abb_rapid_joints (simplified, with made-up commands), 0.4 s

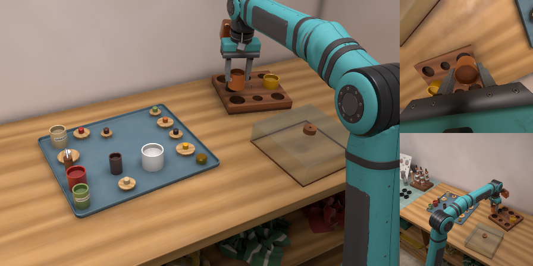R joints -13 14 83 0 83 13, 781 161 121, 0 0 -100, 0 100 0, 50. Base. Camera -353 460 748, 80 -13 -59, -13 -99 4
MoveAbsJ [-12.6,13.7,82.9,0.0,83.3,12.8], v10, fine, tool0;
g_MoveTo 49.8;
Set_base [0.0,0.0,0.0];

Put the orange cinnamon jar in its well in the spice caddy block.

MoveAbsJ [-11.9,14.1,83.0,-0.2,82.8,12.1], v40, fine, tool0;
g_MoveTo 39.6;
Set_base [-0.1,-0.1,0.0];
